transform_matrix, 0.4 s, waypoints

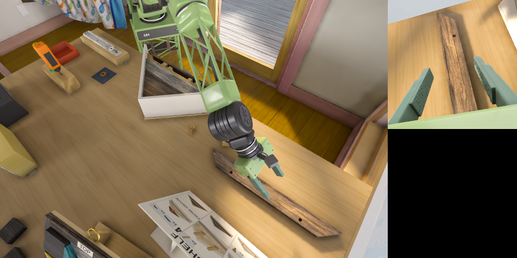R 1238 222 87, 56 43 -71, 61 -79 0, 72. Base. Camera 1398 -25 703, -55 9 -83, 23 97 -5
matrix: 0.560 0.608 0.563 1.238 0.432 -0.794 0.428 0.222 0.707 0.004 -0.708 0.087; gripper: 0.072
base: 0.000 0.000 0.000

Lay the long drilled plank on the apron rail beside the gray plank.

matrix: 0.560 0.608 0.563 1.241 0.432 -0.794 0.428 0.223 0.707 0.004 -0.708 0.082
